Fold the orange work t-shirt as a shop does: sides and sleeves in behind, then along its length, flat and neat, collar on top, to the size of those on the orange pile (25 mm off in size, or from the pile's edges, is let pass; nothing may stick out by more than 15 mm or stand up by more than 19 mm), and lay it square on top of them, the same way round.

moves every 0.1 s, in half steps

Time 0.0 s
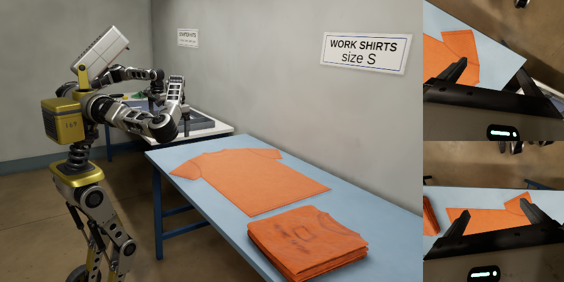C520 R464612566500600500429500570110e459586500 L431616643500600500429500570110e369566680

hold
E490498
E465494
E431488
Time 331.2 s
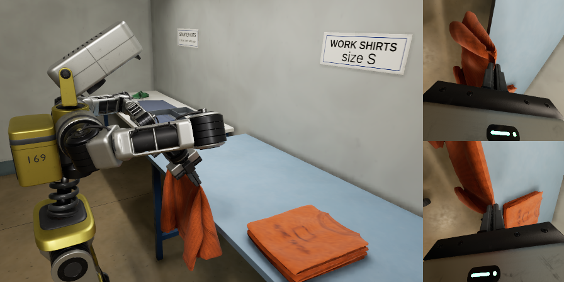C520 R489638497544586525575450544002e497562424 L462638543543587525574450544003e400585590

R502546501498498505500 L502548501498500505500
R502544501498500504500 L500544500
R502542501498500504500e502516514 L501542503497500503500
R504540502498500504500e501516512 L503540503496500505500
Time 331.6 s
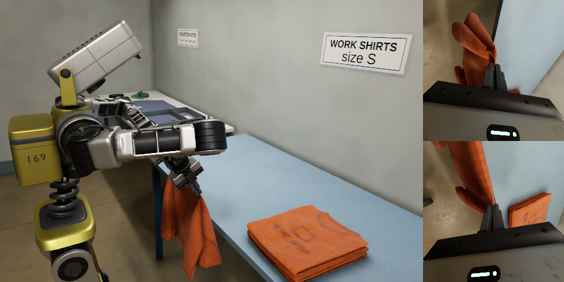C520 R490648497541588524576453545002e498567427 L462648544540588524576453545003e400590590

R505538504498500504500 L505538504
R507536503498500504500 L507536503498500504500
R507534503498500504500 L509534504498500504500
R507534505498500504500 L509534504498500504500
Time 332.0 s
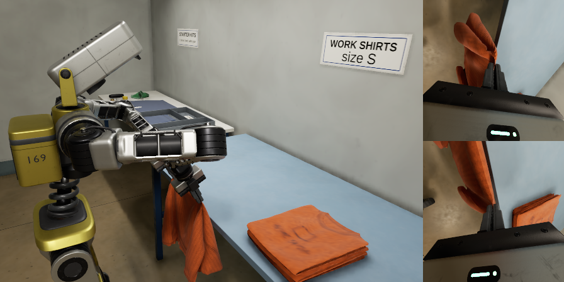C520 R491656498538590522577456545002e498572428 L464656545538590523577456546003e400594589

R508532506498500504500 L507532505
R508528506498500504500 L507528503498502504500
R509526504 L509526504
R507526503499500502500 L509526504497500501500
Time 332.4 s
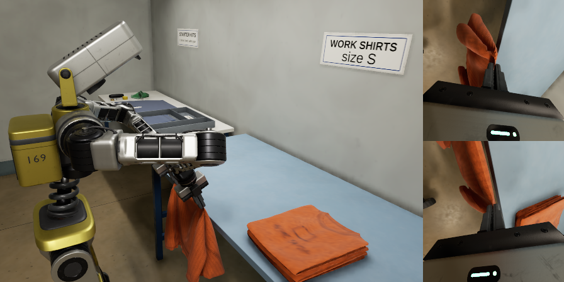C520 R493662499536591522578458546002e498576430 L466662546536591521578458546003e401597588

R507524503 L507524505
R507520505497500501500 L507520505499500502500
R507518505 L505518504
R504510502499500502500 L504512502499500502500
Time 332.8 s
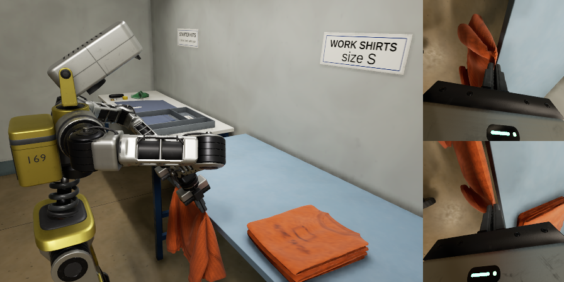C520 R495667500536591520579459546002e498579432 L467667547535591521579459546003e401599587

hold
R500500500
hold
hold
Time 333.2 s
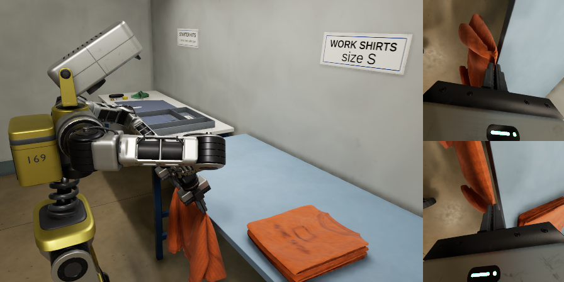C520 R495667500535591520579459546002e498579432 L468667547535591521579459546003e401599587

hold
hold
hold
hold
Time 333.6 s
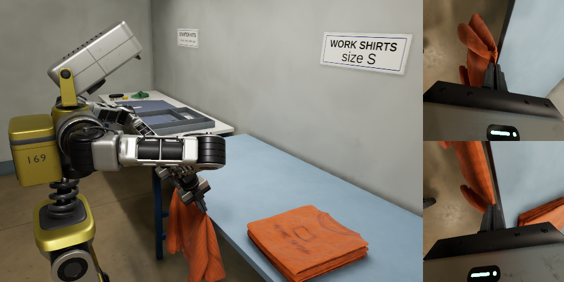C520 R495667500535591520579459546002e498579432 L468667547535591521579459546003e401599587

hold
hold
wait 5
R502500501 L501500503
R505502502 L507502505
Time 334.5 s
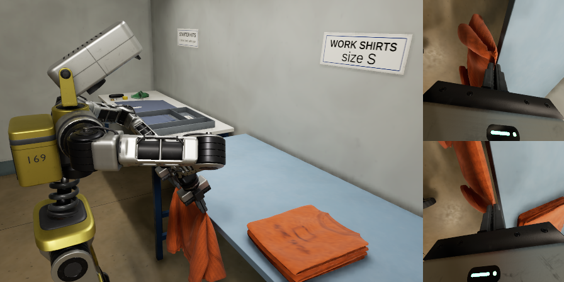C520 R495667500535591520579459546002e498579432 L468667547535591521579459546003e401599587

R508502506 L508502506
R510502507499498502500 L509502504499500502500
R508502506 L508502506e507492499
R508504506 L510502507
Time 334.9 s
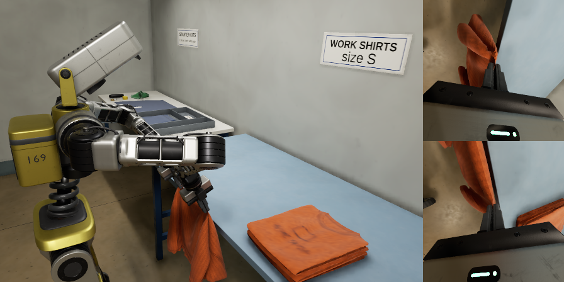C520 R497668502534592520579460547002e498579432 L470668548534592520579460546003e402598587

R508504506 L509502504
R509502504e499496506 L509502504
R509502504499500502500e499496506 L508502506499500502500
R508502506e499496506 L508502506
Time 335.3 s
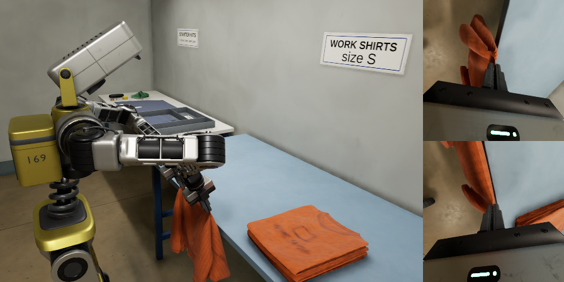C520 R499668503534592520579461547002e498579433 L472668549533592520579461547003e403598586

R508502506 L510502507
R510502507 L510502507
R510502507499500502500 L509502504497500501500
R508502506 L509502504
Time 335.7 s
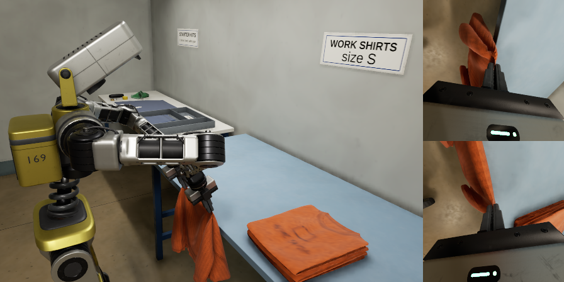C520 R501669504533592520579462547002e498579435 L474669551533592519580462547003e404598586

R509500504 L508502506
R509502504 L508502506
R508502506499500502500 L508502506499500502500
R508502506 L509500504
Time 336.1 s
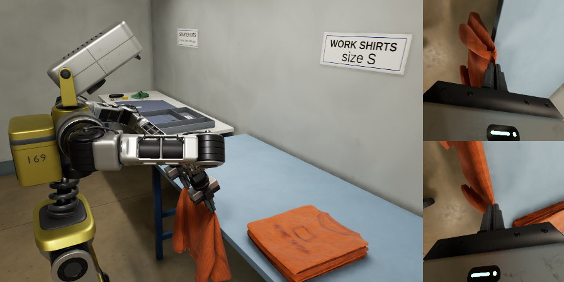C520 R503669506532593519580463547002e498579435 L476669552532593519580463547003e404598585

R510500507 L511500505
R509500504 L510500507
R509500504499500502500 L508500506
R508502506 L508500506499500502500
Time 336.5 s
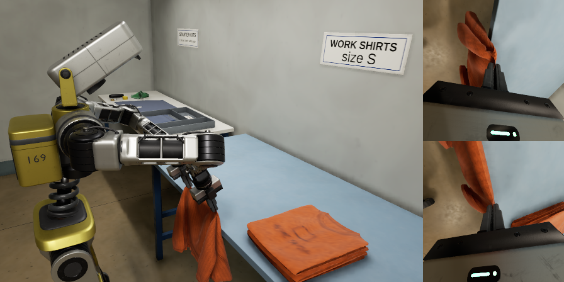C520 R505669507531593519580463548002e498579436 L478669553532593519580463547003e405598585

R510502507 L510500507
R510500507 L511500505
R508500506 L511500505
R509500504499500502500 L508500506
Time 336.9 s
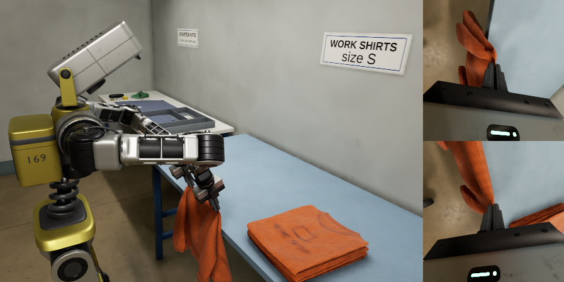C520 R507670508531593519580464548002e498580437 L480670554531593518580464547003e407598584

R509500504 L508500506499500502500
R510498507 L510500507
R510498507 L511498505
R508498506 L509498504
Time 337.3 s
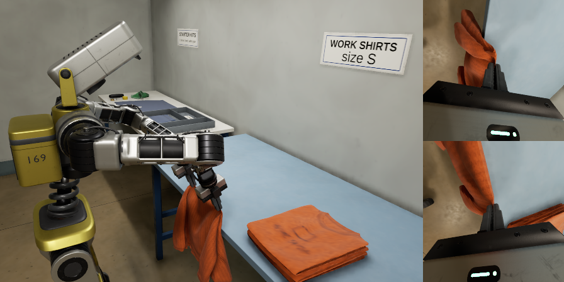C520 R510670509530593519580464548002e498580438 L482669555531593518581465547003e408598584

R508500506 L508500506
R510500507499500502500 L510500507
R510498507 L510500507499500502500
R511498505 L508498506
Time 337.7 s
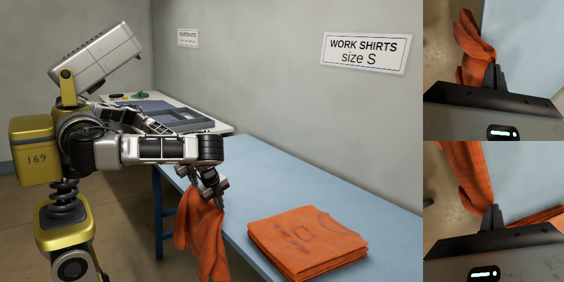C520 R512670511530594518581465548002e497580439 L485669557530594518581465548003e409598583

R511498505 L508498506
R510498507 L510500507
R508498506 L511500505
R509500504499500502500 L511498505
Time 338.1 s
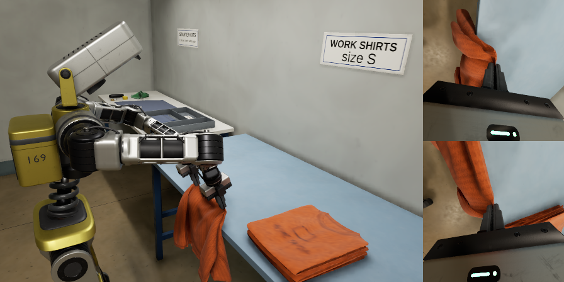C520 R514669512529594518581465548002e497580440 L487669558530594518581466548003e410598582

R511500505 L511498505
R510498507 L510498507499500502500
R510498507 L508498506
R508498506 L508498506
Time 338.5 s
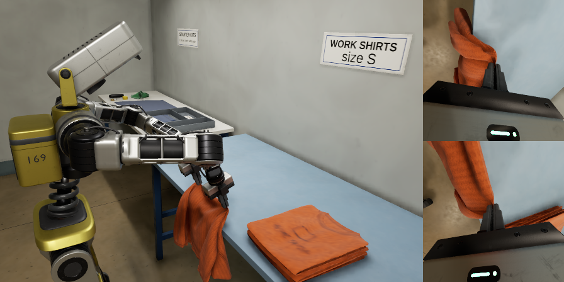C520 R516669513529594518581466548002e497581441 L489669559529594517581466548003e411598581

R508498506 L510498507
R510498507 L510498507
R510498507497500501500 L511498505
R509498504 L511498505
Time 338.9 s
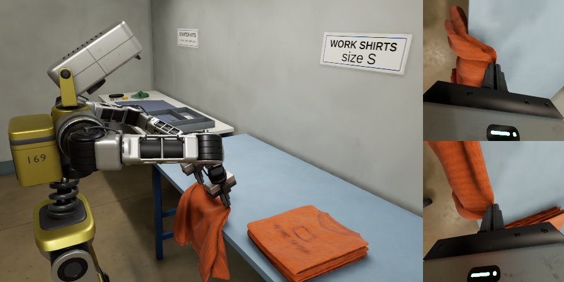C520 R518669514528594517581467548002e497581442 L491669560529594517581466548003e412597581

R509500504 L508498506
R511500505 L508498506497500501500
R510498507 L510498507
R508498506 L510498507
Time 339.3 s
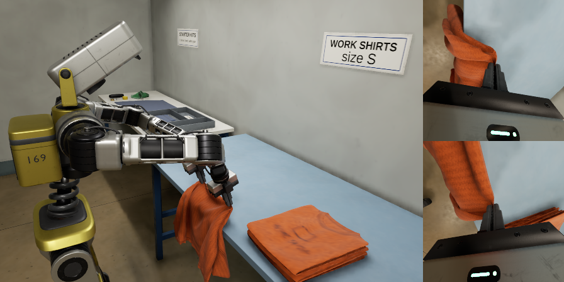C520 R520668515528594517581467548002e496582443 L493668562528595516581467548003e413597580

R508498506 L508498506
R510498507 L509498504
R511498505499500502500 L511498505
R509498504 L510498507
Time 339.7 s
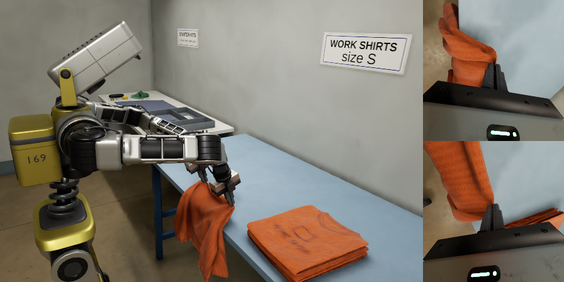C520 R522668517527595516581468549002e496582445 L495668563528595516581468548003e414597579

R510496507 L510496507
R510496507 L510496507
R508498506 L509498504
R509498504 L508498506499500502500
